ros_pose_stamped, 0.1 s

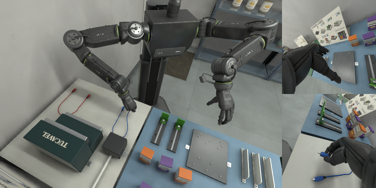R 318 -272 62, -21 6 -98, 88 45 -16, 7, tips 13 31 104, 20 50 105, 5 51 105, -8 34 48, -18 34 43. L 567 41 284, 0 0 -100, -100 0 0, 81, tips 13 10 103, 18 -89 104, 3 -90 105, -11 -90 102, -24 -88 86. Base. Camera 821 -383 800, -62 20 -76, 24 97 6
right_pose: {position: {x: 0.3177, y: -0.2720, z: 0.0616}, orientation: {x: -0.523, y: -0.846, z: 0.030, w: 0.104}}
right_gripper: {position: 0.0065}
right_thumb: {thumb_x: 0.0133, thumb_y: 0.0312, thumb_z: 0.1039}
right_index: {index_x: 0.0202, index_y: 0.0497, index_z: 0.1051}
right_middle: {middle_x: 0.0053, middle_y: 0.0510, middle_z: 0.1053}
right_ring: {ring_x: -0.0081, ring_y: 0.0345, ring_z: 0.0479}
right_little: {little_x: -0.0180, little_y: 0.0342, little_z: 0.0433}
left_pose: {position: {x: 0.5670, y: 0.0414, z: 0.2837}, orientation: {x: 0.707, y: -0.707, z: -0.002, w: 0.001}}
left_gripper: {position: 0.0806}
left_thumb: {thumb_x: 0.0127, thumb_y: 0.0103, thumb_z: 0.1033}
left_index: {index_x: 0.0177, index_y: -0.0891, index_z: 0.1042}
left_middle: {middle_x: 0.0033, middle_y: -0.0896, middle_z: 0.1052}
left_ring: {ring_x: -0.0105, ring_y: -0.0901, ring_z: 0.1021}
left_little: {little_x: -0.0237, little_y: -0.0879, little_z: 0.0857}
base: {forward: 0.0000, left: 0.0000, turn_left: 0.000}

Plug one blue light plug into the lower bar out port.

right_pose: {position: {x: 0.2978, y: -0.3137, z: 0.0703}, orientation: {x: -0.674, y: -0.723, z: 0.053, w: 0.145}}
right_gripper: {position: 0.0000}
right_thumb: {thumb_x: 0.0133, thumb_y: 0.0402, thumb_z: 0.1009}
right_index: {index_x: 0.0190, index_y: 0.0447, index_z: 0.1032}
right_middle: {middle_x: 0.0053, middle_y: 0.0450, middle_z: 0.1033}
right_ring: {ring_x: -0.0082, ring_y: 0.0344, ring_z: 0.0481}
right_little: {little_x: -0.0180, little_y: 0.0350, little_z: 0.0425}
left_pose: {position: {x: 0.5672, y: 0.0414, z: 0.2836}, orientation: {x: 0.708, y: -0.707, z: -0.001, w: 0.000}}
